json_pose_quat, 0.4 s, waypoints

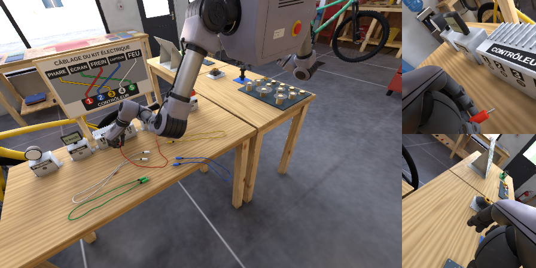R 400 -330 214, 0 3 -100, 100 0 0, 96, tips 15 -12 123, 26 105 124, 5 106 125, -16 106 122, -40 102 103. L 357 580 59, 2 -1 -100, -25 -97 0, 6, tips 14 -35 124, 21 -57 126, 5 -56 125, -12 -43 55, -28 -40 51. Base. Camera -485 603 672, 66 -41 -63, -57 -82 -7
{"right": {"position": [0.400, -0.330, 0.214], "rotation": [0.010, -0.708, -0.706, -0.008], "gripper": 0.096, "thumb": [0.015, -0.012, 0.123], "index": [0.026, 0.105, 0.124], "middle": [0.005, 0.106, 0.125], "ring": [-0.016, 0.106, 0.122], "little": [-0.040, 0.102, 0.103]}, "left": {"position": [0.357, 0.580, 0.059], "rotation": [0.002, 0.992, -0.125, 0.012], "gripper": 0.006, "thumb": [0.014, -0.035, 0.124], "index": [0.021, -0.057, 0.126], "middle": [0.005, -0.056, 0.125], "ring": [-0.012, -0.043, 0.055], "little": [-0.028, -0.040, 0.051]}, "base": [0.000, 0.000, 0.000]}

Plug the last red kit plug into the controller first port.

{"right": {"rotation": [0.010, -0.708, -0.706, -0.007]}, "left": {"position": [0.318, 0.631, 0.076], "rotation": [0.000, 1.000, -0.008, 0.010], "gripper": 0.000, "thumb": [0.016, -0.048, 0.120], "index": [0.020, -0.049, 0.123], "middle": [0.005, -0.050, 0.122], "ring": [-0.012, -0.044, 0.055], "little": [-0.027, -0.039, 0.051]}}
